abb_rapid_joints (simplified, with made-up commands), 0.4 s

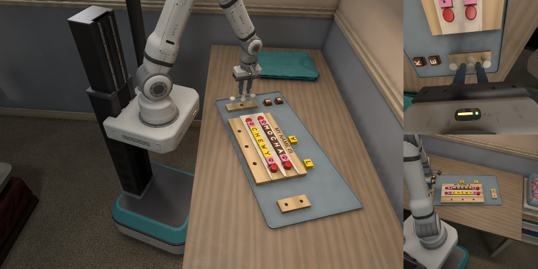R joints -43 20 129 0 31 99, 348 272 115, 0 0 -100, -83 -56 0, 24. Torso joints 479. Base. Camera 512 -708 826, -25 66 -71, 93 36 1
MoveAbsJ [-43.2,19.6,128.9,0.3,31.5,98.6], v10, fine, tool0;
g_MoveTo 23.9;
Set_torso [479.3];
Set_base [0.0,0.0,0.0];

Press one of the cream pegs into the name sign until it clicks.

MoveAbsJ [-27.7,16.1,132.1,0.2,31.9,83.3], v300, fine, tool0;
g_MoveTo 13.4;
Set_base [0.2,0.0,0.0];
